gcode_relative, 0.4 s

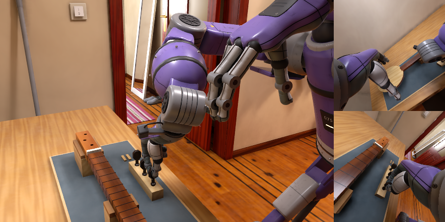R 530 -42 73, 0 0 -100, 9 -100 0, 0, tips 13 40 123, 19 56 125, 6 43 72, -10 40 63. L 478 214 324, 0 0 -100, -100 0 0, 96, tips 15 12 123, 21 -106 124, 4 -106 125, -13 -107 122. Base. Camera 719 516 452, -34 -87 -36, -93 36 1

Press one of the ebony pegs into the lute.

T1 G91 G1 X2.1 Y-4.0 Z32.8 A0.3 B0.3 C5.0 S0.3
T1 M100 (thumb) 1.1 -0.5 0.1
T1 M100 (middle) 0.0 0.1 -3.0
T1 M100 (ring) 0.0 0.0 -3.0
